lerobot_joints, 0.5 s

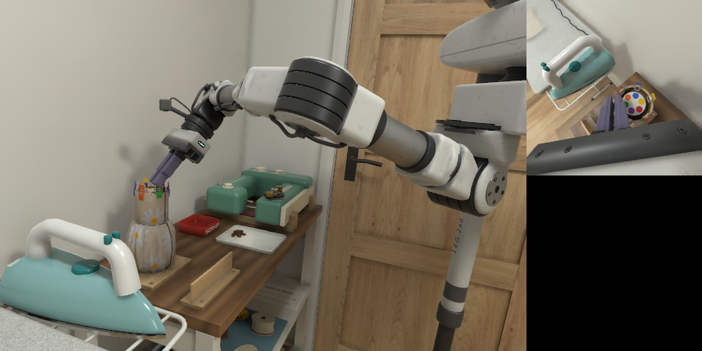R joints -30 110 91 100 108 97 -106, 824 -94 220, 50 40 -77, 62 -78 0, 4. Torso joints 621. Camera 618 629 401, -2 -98 -21, -100 0 7
{"j1.pos": -30.4, "j2.pos": 110.5, "j3.pos": 91.1, "j4.pos": 99.7, "j5.pos": 108.0, "j6.pos": 97.1, "j7.pos": -105.8, "grip.pos": 4, "t1.pos": 621.4}

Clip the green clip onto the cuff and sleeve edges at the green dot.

{"j1.pos": -30.2, "j2.pos": 110.0, "j3.pos": 91.6, "j4.pos": 99.9, "j5.pos": 108.5, "j6.pos": 96.8, "j7.pos": -106.3, "grip.pos": 15, "t1.pos": 621.3}
